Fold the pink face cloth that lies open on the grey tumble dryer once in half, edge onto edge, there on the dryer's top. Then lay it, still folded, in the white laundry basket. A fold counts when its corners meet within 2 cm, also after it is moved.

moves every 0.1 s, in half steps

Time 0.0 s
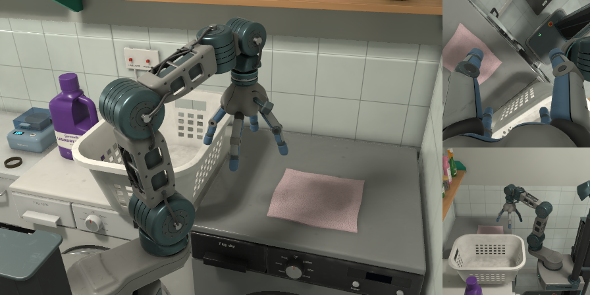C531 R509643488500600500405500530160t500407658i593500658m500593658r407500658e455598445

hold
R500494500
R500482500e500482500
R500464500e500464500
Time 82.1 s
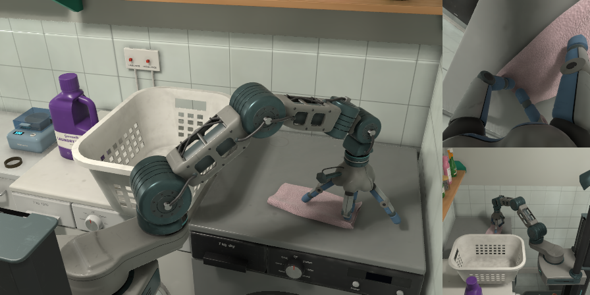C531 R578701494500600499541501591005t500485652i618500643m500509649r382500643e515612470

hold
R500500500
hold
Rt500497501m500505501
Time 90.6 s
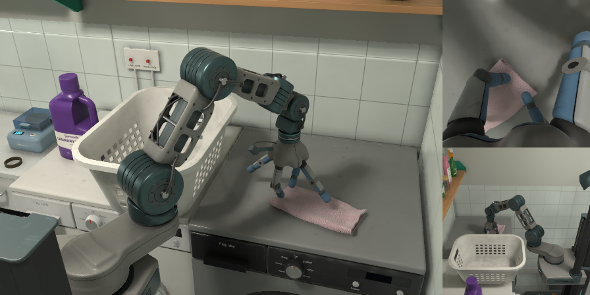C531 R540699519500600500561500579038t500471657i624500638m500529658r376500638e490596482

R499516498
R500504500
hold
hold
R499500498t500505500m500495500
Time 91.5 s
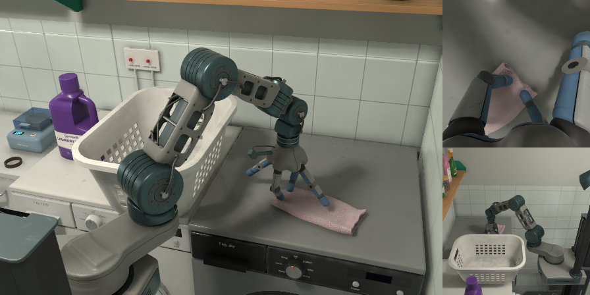C531 R539701518500600500561500579026t500478658i624500638m500523658r376500638e490596482

R498500497t500505500m500494500
R497502495t500505500m500494500
R497502495t500505500m500494500
R497500495t500505500m500494500
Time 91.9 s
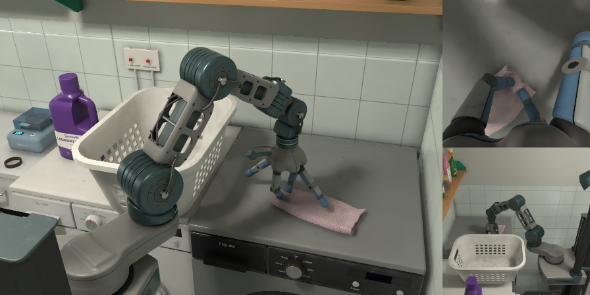C531 R538701517500600500561500579014t500484658i624500638m500517658r376500638e490596482

R498500497t500505500m500494500
R498502497t500506499m500493499
R498502497t500506499m500493499
Rt500506499m500493499
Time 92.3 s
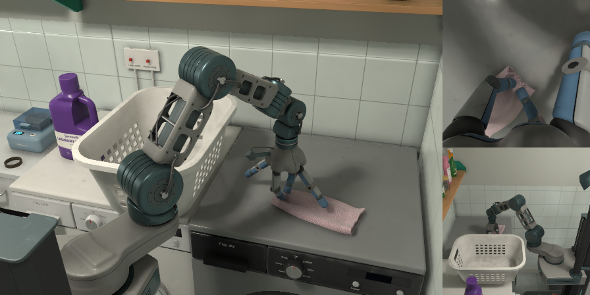C531 R538701517500600500561499579007t500487658i624500638m500513659r376500638e489595481

Rt500505498m500493497
Rt500511494i496500503m500484491r503500503
Rt500517491i493500506m500476486r506500506
Rt500517490i494500505m500475485r507500506
Rt500509494i498500502m500485490r503500503
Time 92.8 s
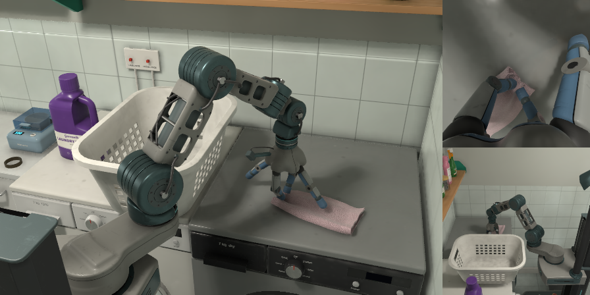C531 R538701517500600500561500579004t500489658i619500643m500512659r381500642e489595481

R502502503t500494498i503500497m500503497r498500498
Rt500484499i506500495m500516499r494500495
R503502505t500483500m500518500
Rt500484501m500518501
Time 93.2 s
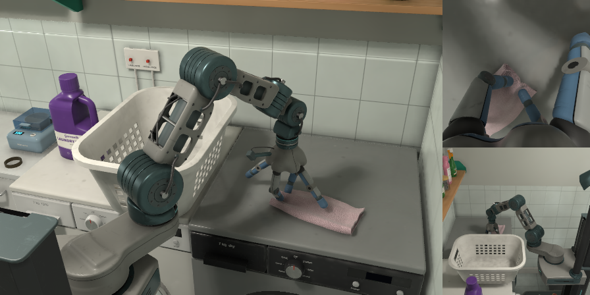C531 R538701517500600500561500579020t500479657i622500640m500519657r379500640e490596482

R503500505t500490500m500513500r498500498
Rt500493500m500509500
R502502503t500497500m500503500
R502502503t500506498i498500501m500489497r501500501
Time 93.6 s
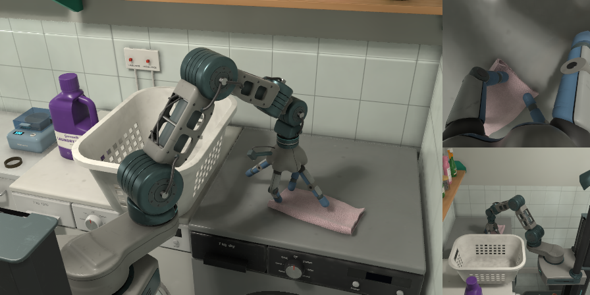C531 R539701518500600500561500579048t500466657i624500638m500534657r376500638e490596482

R503500505t500513496i495500504m500480493r505500504
R503500505t500516495i493500506m500476491r507500506
R502500503i493500505m500484493r507500506
R502500503t500505499i493500505m500492498r507500505
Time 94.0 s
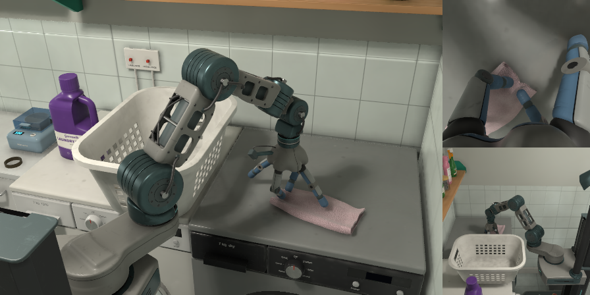C531 R539701519500600500561500579012t500481652i618500643m500512649r382500643e491597483

R502500503t500500501i493500505m500501502r507500505
Rt500497503i493500505m500505505r507500505
Rt500497503i493500505m500507505r507500505
Rt500497502i493500504m500507504r507500505
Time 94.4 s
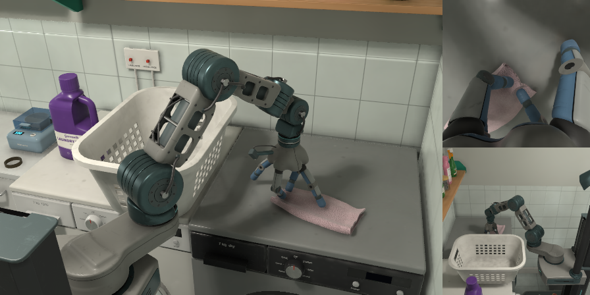C531 R540701519500600500561500579016t500480655i610500649m500514653r390500649e491597483

Rt500498502i495500503r503500502
R500500500i501500500m500504502r498500499
Rt500498501i505500497m500503502r495500496
Ri508500495r493500495
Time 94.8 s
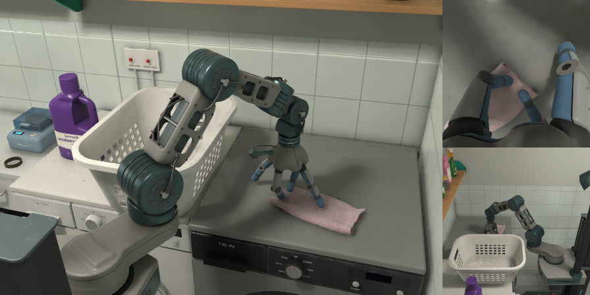C531 R540701519500600500561500579022t500478656i608500650m500519656r391500650e491597483

Ri508500495m500502501r493500494
Ri507500495r494500495
R500500500t500502500i505500496m500497499r495500496
R499498498t500507498i502500498m500490496r499500500
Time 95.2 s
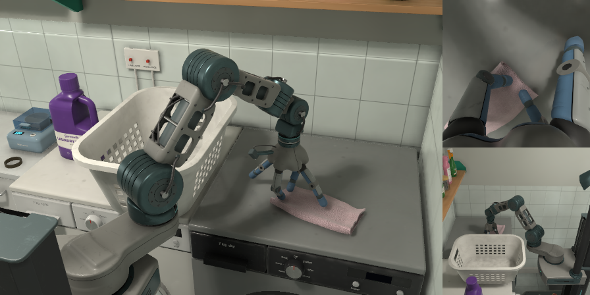C531 R540701519500600500561500579024t500477656i617500644m500520656r384500644e491597483

R498496497t500511495i499500501m500483492r504500503
R497498495t500511494i495500504m500483491r507500505
Rt500508496i493500505m500488494r507500505
R498500497m500492496r507500505
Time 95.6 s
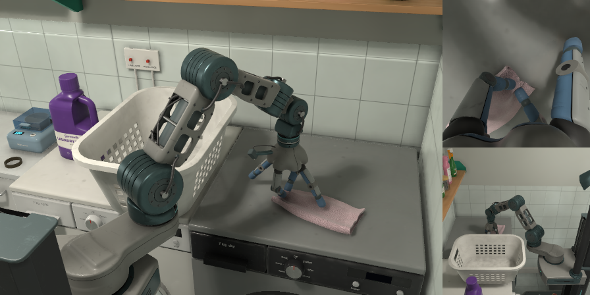C531 R539701519500600500561500579004t500486653i614500647m500509651r389500648e490597482

R498498497i496500503r507500505
R497498495t500506498i494500504r507500504
Rm500491495r504500502
Ri498500501
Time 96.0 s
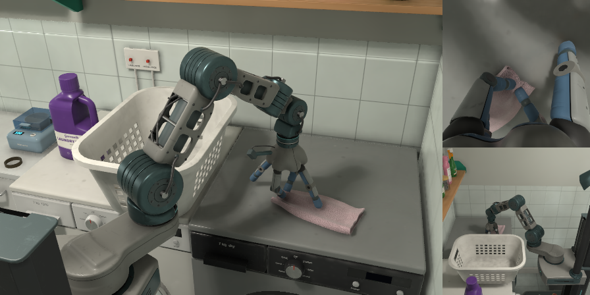C531 R539700518500600500561500579004t500486654i607500651m500509652r396500653e490596482

Rt500506497i499500501r503500502
Rt500507497i499500501r504500502
Ri498500501
R500498500t500505498i500500499m500492496r500500499
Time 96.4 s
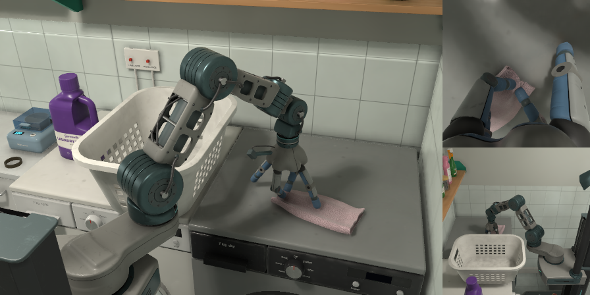C531 R539700518500600500561500579004t500486654i605500653m500509652r400500655e490596482

R500490500t500497500i506500496m500502500r490500494
R500484500t500487503i515500489m500515504r482500488
R499486498t500484503i517500487m500521505r482500488
R500492500t500487503m500519504r486500490
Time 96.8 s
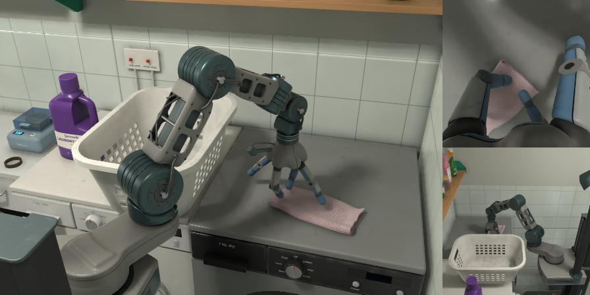C531 R538698518500600500561500579032t500473657i619500642m500524656r383500644e489595481

R500496500i507500494m500511502r491500493
R500496500r494500495
R500494500m500501500
R500492500
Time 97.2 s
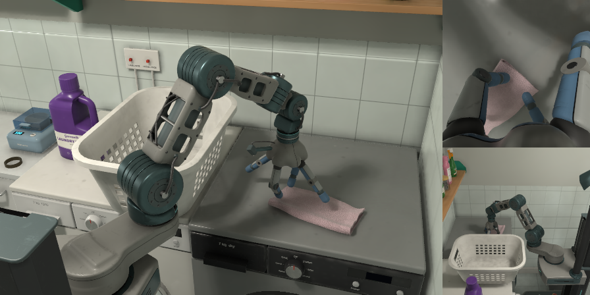C531 R538697518500600500561500579042t500470658i624500638m500531657r376500639e489595481

R499488498
R498486497
R497486495
R498488497
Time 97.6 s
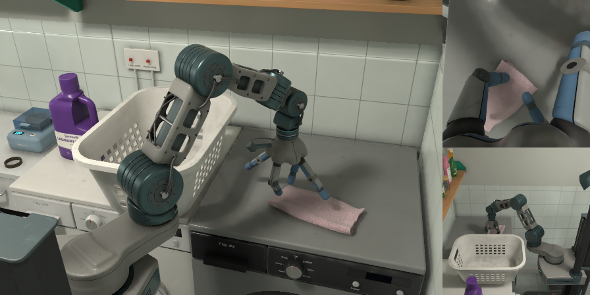C531 R538694517500600500561499579042t500469658i624500638m500531657r376500638e487594480

hold
hold
hold
R502500510497470500500t500502499m500497499
R507500520496442501500t500505498i498500502m500493497r502500502
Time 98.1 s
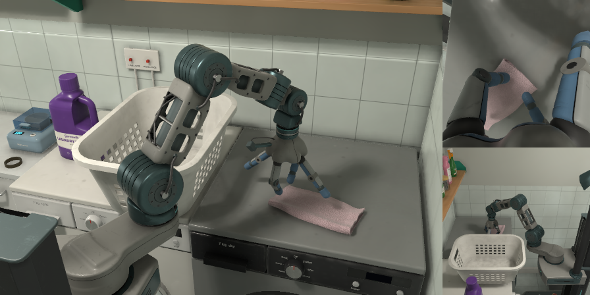C531 R538693518500600500554500584041t500470657i624500638m500530657r376500638e487594480

R510500525496430501500t500502499i499500500m500498499r501500500
R512500524497428500500t500503499i498500502m500495498r502500502
R510500522497428500500t500498501i501500499m500503502r499500499
R509500523497428500500
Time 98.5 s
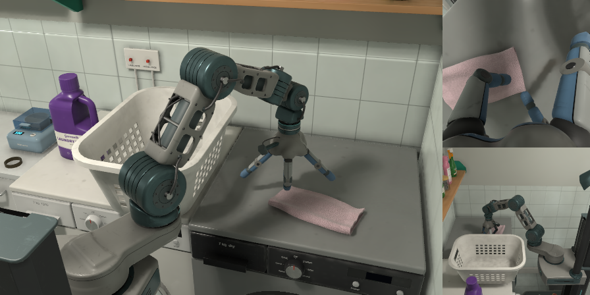C531 R540693523501600497504503600034t500473656i623500639m500526656r377500639e490597483

R509500523497430500500
R509500523496430498500
R509500523496430498500
R509500523497428500500
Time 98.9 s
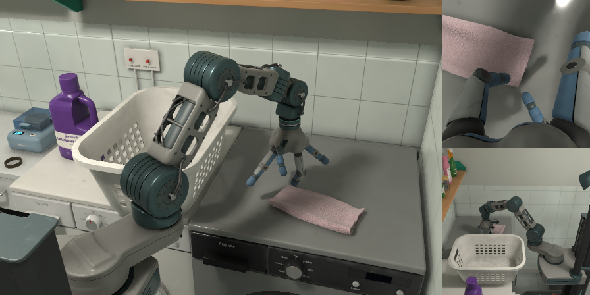C531 R542693527503600496459505591039t500471657i624500638m500529657r376500638e492599486

R509500523497428500500
R508500521497434500500
R505500514499460498500
hold
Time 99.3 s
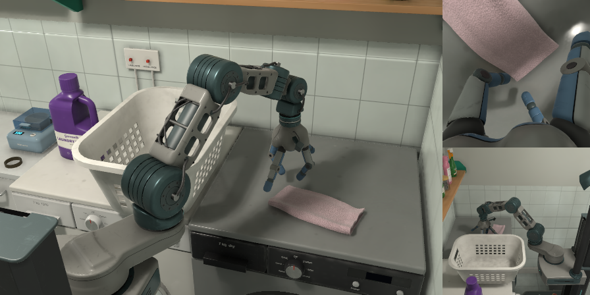C531 R544694532505600496420507560039t500471657i624500638m500529657r376500638e493602488

hold
R500500500500500500500
hold
hold
R497514500500496500500
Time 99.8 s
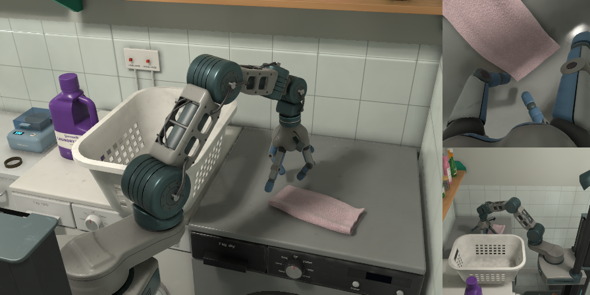C531 R544694532506600496420507559039t500471657i624500638m500529657r376500638e493602488

R494530502500490500500
R494534502
R498526501
R500522500
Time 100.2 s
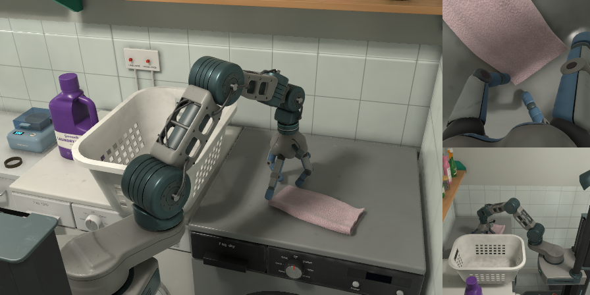C531 R543700532506600496417507555039t500471657i624500638m500529657r376500638e494603489

R500522500
R499514498500498500500
hold
R500502500500500500500
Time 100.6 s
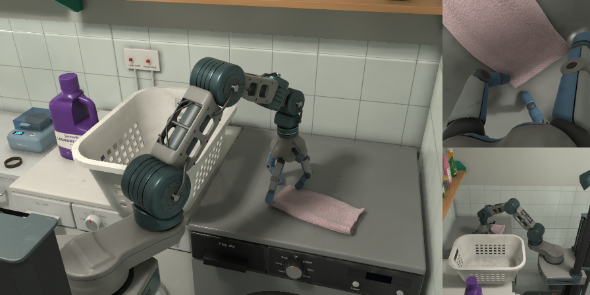C531 R543702532506600496417507555038t500471657i624500638m500529657r376500638e494604489

hold
R500502500t500504500m500496500
hold
Rt500504500
Rt500504500m500496500
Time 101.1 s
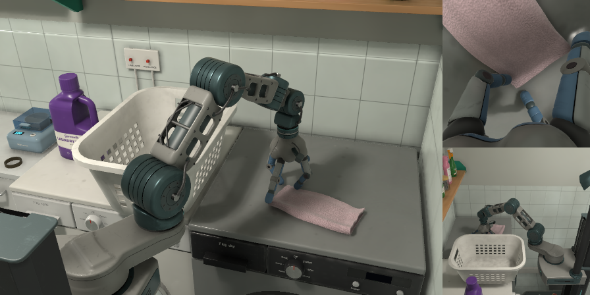C531 R543702532506600496417507555032t500475657i624500638m500525657r376500638e494604490

Rt500504500m500496500
Rt500504500
Rt500504500m500496500
Rt500504500m500496500
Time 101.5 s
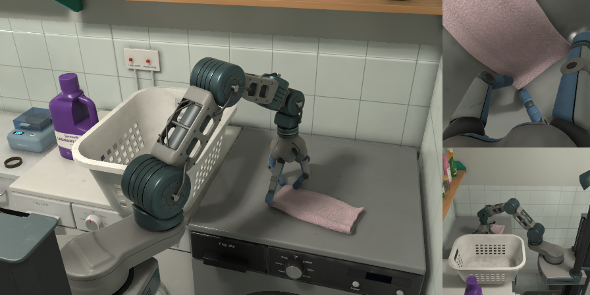C531 R543703532506600496417507555023t500479657i624500638m500521657r376500638e494604490

Rt500505500
Rt500505500m500496500
Rt500505500m500496500
Rt500505500
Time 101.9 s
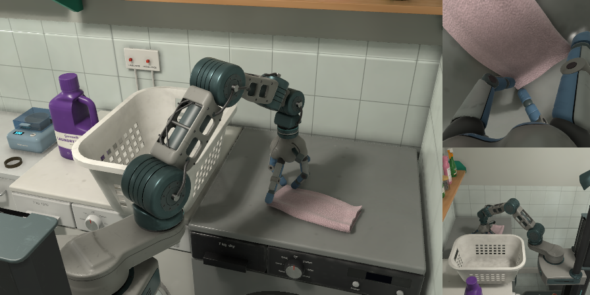C531 R543703532506600496417507555014t500484658i624500638m500517657r376500638e494604490

Rt500505500m500496500
Rt500506500m500495500
Rt500502499
Rm500493499
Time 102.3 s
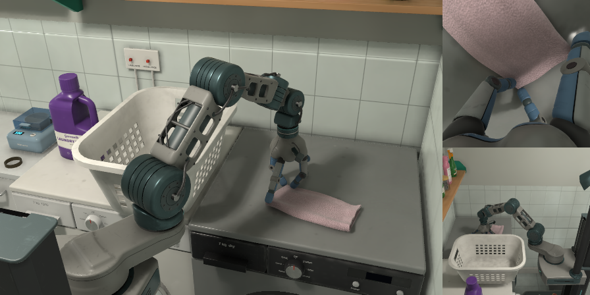C531 R543702532506600496417507555010t500487659i624500638m500516659r376500638e494604490

Rm500492499
Rm500492499
Rm500492498
Rm500491498
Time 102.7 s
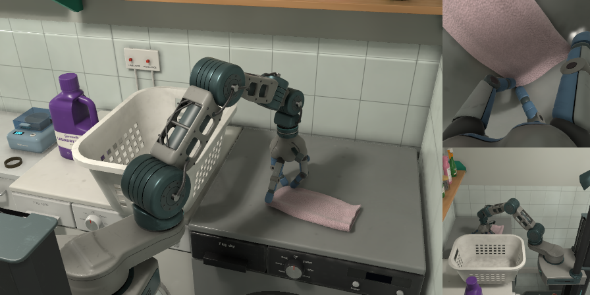C531 R543702532506600496417507555005t500486658i624500638m500510659r376500638e494604490

Rm500492499
hold
Rt500504499m500494497
Rt500510496i498500502m500487492r502500502
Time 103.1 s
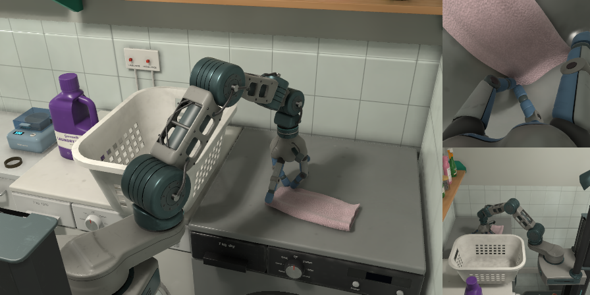C531 R543702532506600496417507555000t500487658i624500638m500505658r376500638e494604490

Rt500515493i494500505m500481487r506500505
Rt500515492i493500506m500480486r507500506
Ri493500506r507500506
Ri493500505r507500505
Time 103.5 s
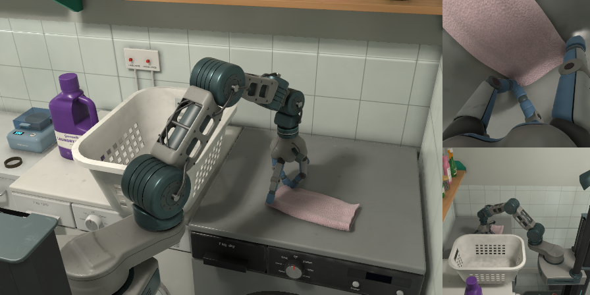C531 R543703532506600496417507555000t500490657i617500644m500503657r383500644e494604490

Ri493500505r507500505
Ri493500505r507500505
Ri493500505r507500505
Ri493500505r507500505
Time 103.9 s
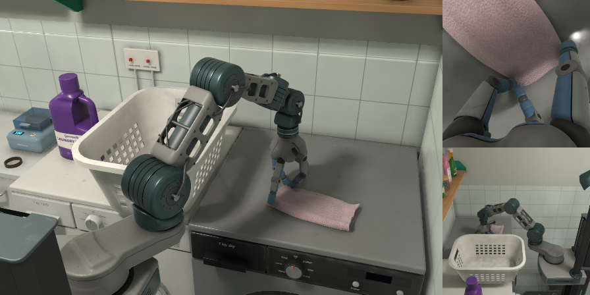C531 R543703532506600496417507555000t500490657i609500650m500503657r391500650e494604490

hold
Ri498500501r502500501
Ri502500498r498500498
Ri503500498r497500498
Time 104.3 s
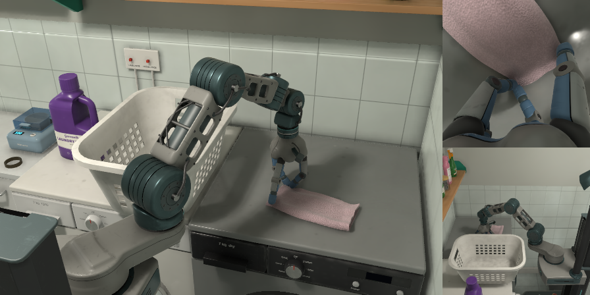C531 R543703532506600496417507555000t500490657i606500652m500503657r395500652e494604490

Ri499500501r501500501
Ri495500503r505500503
Ri498500501r502500501
Ri501500499r499500499
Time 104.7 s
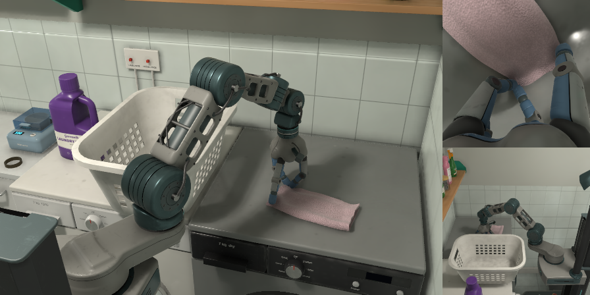C531 R543703532506600496417507555000t500490657i605500653m500503657r396500653e494604490

Ri500500499r500500499
R502496499i498500501r502500501
R501478494497504502500i496500502r504500502
R502462489493508505500i494500503r505500503
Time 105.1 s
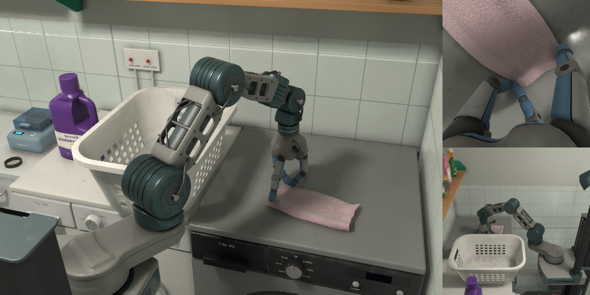C531 R543700531505600494418507556000t500490657i603500653m500503657r398500654e494604489

R495462482492510506500r504500502
R488474476492510506500i496500502
R484496477493508505500i497500501
R485514481r501500500
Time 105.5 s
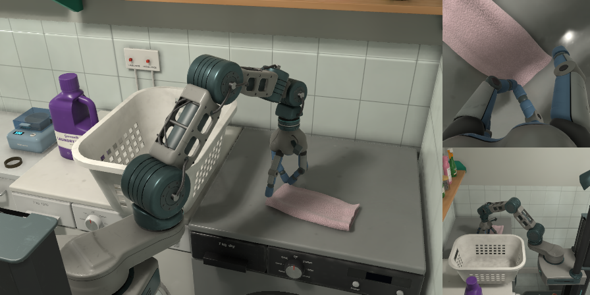C531 R541695527501599490421507561000t500490657i599500655m500503657r401500655e493602488

R488526494498502501500m500481487r502500500
R494526502
R498516504t500509495i495500502m500487491r506500502
Rt500502498i493500503m500496497r507500503
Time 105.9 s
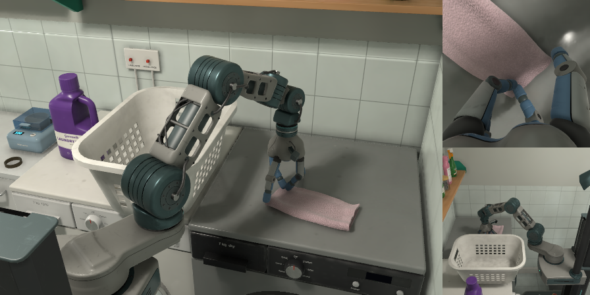C531 R540700526500599489422507562000t500490657i595500656m500504657r405500656e493603489

Rt500502499i502500499m500497498r498500500
Rt500507496i509500496m500488493r491500496
R500496500i511500495m500487492r489500495
R500484500t500497499i512500494m500501498r486500492
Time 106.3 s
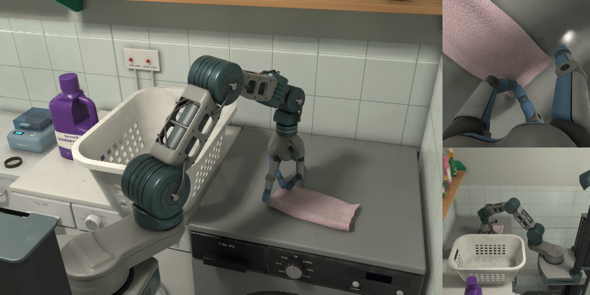C531 R540700526500599489422507562000t500490657i600500654m500504656r400500654e493603489

R501476502500506500500t500485500i515500491m500524501r485500491
R502480503500522500500t500473501i514500491m500535502r486500490
R502490503499540498500i514500490m500533501r487500490
R501498502500552497500t500484501i511500491m500520500r490500492
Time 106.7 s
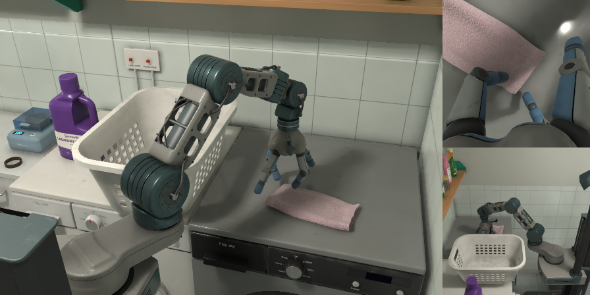C531 R540696527499599489436508576052t500464658i618500643m500535658r382500643e493602489

R501498502500558497500t500493500i508500493r492500494
R501498502499560496500r496500497
R502498503499560496500
R501500504500558497500
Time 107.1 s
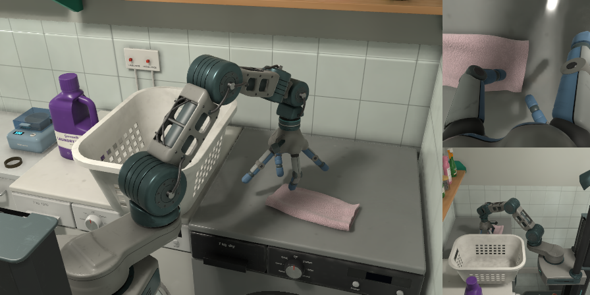C531 R540696527498599490470509595062t500460657i624500638m500541658r376500638e493603490

R501500502500558497500
R503500500500560497500
R501500502499560496500
R501500502499558496500
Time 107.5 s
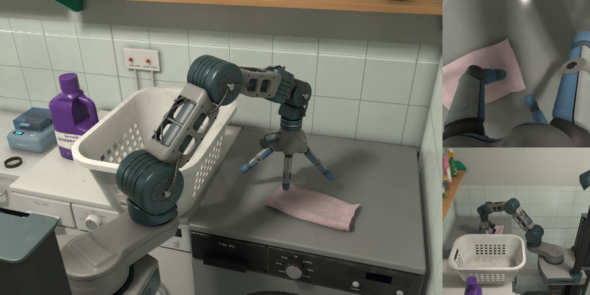C531 R540696528496600491520509598062t500460657i624500638m500541658r376500638e493603490

R501500502502558496500
R501500502502560496500
R501502502500554497500
R502508503499536498500
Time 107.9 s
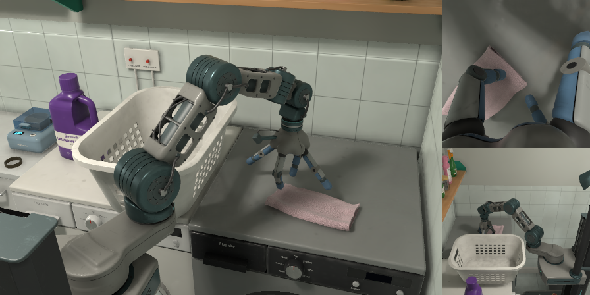C531 R541696529495600494557508582062t500460657i624500638m500541658r376500638e492603490

R502516503499518498500
R503520500
R500520500
R500522500
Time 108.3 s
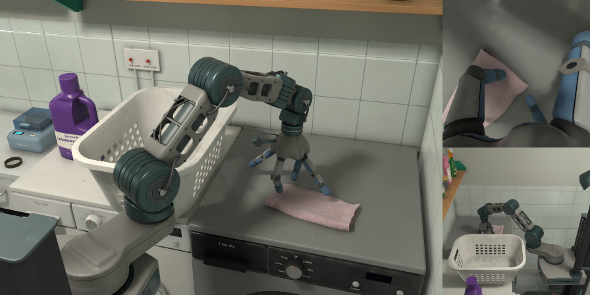C531 R541700529496600494561508579062t500460657i624500638m500541658r376500638e493605492

R499520498
R500510500
R500502500
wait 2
Rt500508500m500492500
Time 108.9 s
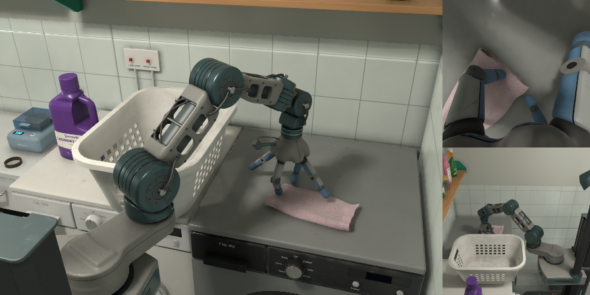C531 R541702529496600494561508579061t500460657i624500638m500540657r376500638e494606492

R499500498t500512500m500488500
R498500497t500512500m500488500
R498500497t500512500m500488500
R498502497t500512500m500488500
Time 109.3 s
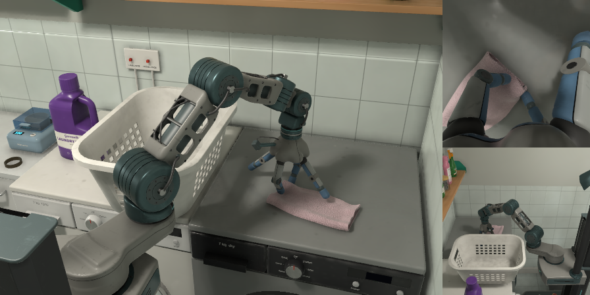C531 R541702528496600494561508579033t500474658i624500638m500527658r376500638e493605492

R495502496t500504500m500497500
R495500496502500499500t500507497i499500501m500490496r501500501
R495500496t500512494i495500504m500482491r505500504
R495500493503500498500t500514494i493500506m500477489r507500506
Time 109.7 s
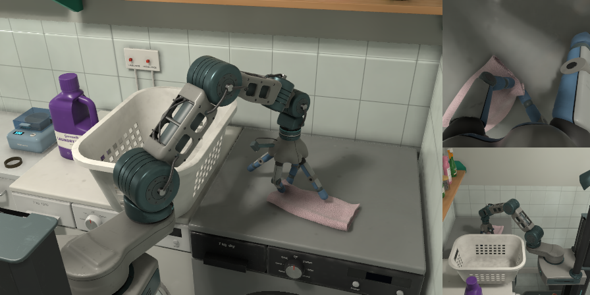C531 R540702527496600494561507579010t500485654i621500640m500514654r379500641e492604491

R495500493503500498500i493500506m500483492r507500506
R495498493505500497500i493500505m500489494r507500505
R497498495i493500505m500489494r507500505
R495498493503500498500t500506497i493500505m500488494r507500505
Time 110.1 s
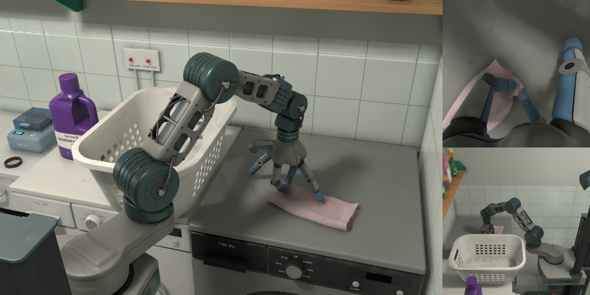C531 R539702526498600497561503579005t500488653i613500647m500512653r387500647e491601489

R495500493i493500505r507500505
R497498495i493500505r507500505
R495500496t500507497i493500504r507500504
R495500496i495500503r504500502
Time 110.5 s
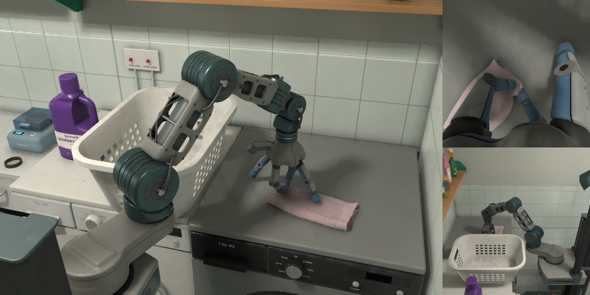C531 R538702525499600498561502579005t500488654i606500652m500511654r394500652e490600488

R497500495t500506497m500489494
R499502498495500503500i496500502m500490494r503500502
R500502500491500509500t500505498i497500501m500491495r504500502
R501502502490500510500t500504498
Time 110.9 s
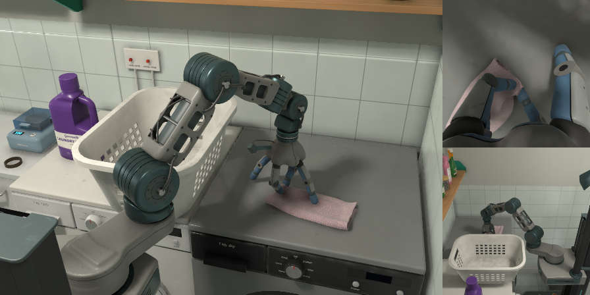C531 R538702524495600494561508579005t500487654i601500654m500512654r398500654e491601489

R503502500489500508500i497500501m500492496r501500501
R500502500t500504498i497500501m500493496r502500501
hold
Rt500504499i498500501m500494497r499500499
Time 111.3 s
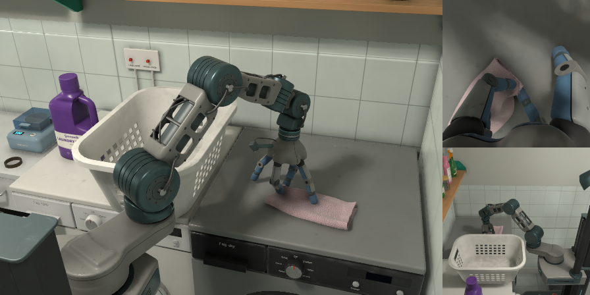C531 R538702524492599490560513579005t500487654i598500655m500512654r400500655e493604491

Rr501500500
hold
Rm500494497r503500501
R500500500502500499500t500503499m500495498
R500500500508500494500t500499500i507500497m500499499r495500498
R500498500516500489500t500493501i518500490m500506501r483500490
